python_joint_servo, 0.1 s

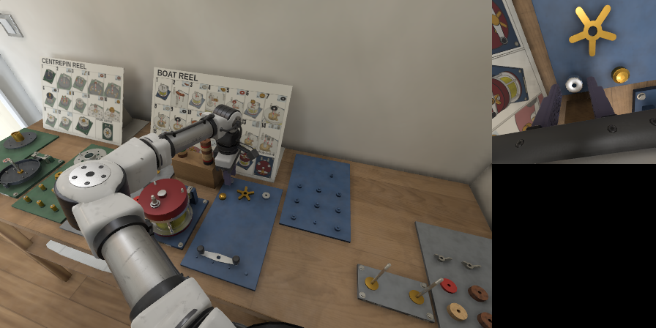R joints -69 96 99 88 -96 -81 -110, 751 244 38, 0 0 -100, -100 -3 0, 37. Torso joints 646. Base. Head 18 43. Camera 249 26 603, 70 23 -68, 31 -95 0
arm.servo_j([-1.202, 1.667, 1.735, 1.537, -1.674, -1.413, -1.920])
arm.gripper.move(0.037)
torso.move(0.646)
base.move(0.000, 0.000, 0.000)
head.move(0.315, 0.749)

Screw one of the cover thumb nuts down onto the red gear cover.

arm.servo_j([-1.199, 1.649, 1.747, 1.534, -1.656, -1.400, -1.921])
head.move(0.313, 0.750)
